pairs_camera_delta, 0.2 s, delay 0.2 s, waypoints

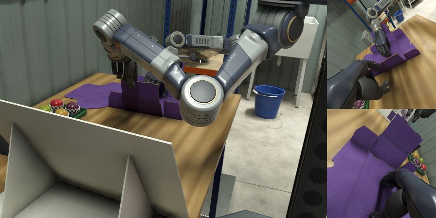R -21 -46 1366, -11 91 40, -51 30 -81, 70, tips 15 5 124, 21 90 126, 4 91 125, -12 92 122, -28 94 107. L -109 -70 1055, -4 89 46, -15 45 -88, 10, tips 29 -50 119, 25 -109 123, 6 -41 93, -10 -33 75, -21 -33 64. Base. Camera 1280, 6 -92 -38

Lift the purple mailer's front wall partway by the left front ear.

R: position x=+0 y=+10 z=+6 rotation rx=-0.3 ry=-0.2 rz=-0.4 grip=+3 thumb thumb_x=+0 thumb_y=-2 thumb_z=+0 index index_x=+0 index_y=+1 index_z=+0 middle middle_x=+0 middle_y=+0 middle_z=+1 ring ring_x=+0 ring_y=+0 ring_z=+0 little little_x=+0 little_y=+0 little_z=+0 | L: position x=-1 y=+1 z=+0 rotation rx=+0.0 ry=+0.0 rz=-0.1 grip=+83 thumb thumb_x=-13 thumb_y=+58 thumb_z=+5 index index_x=-4 index_y=+2 index_z=+1 middle middle_x=-2 middle_y=-62 middle_z=+33 ring ring_x=-4 ring_y=-65 ring_z=+48 little little_x=-7 little_y=-56 little_z=+43 | base forward=+0 left=+0 turn_left=+0.0
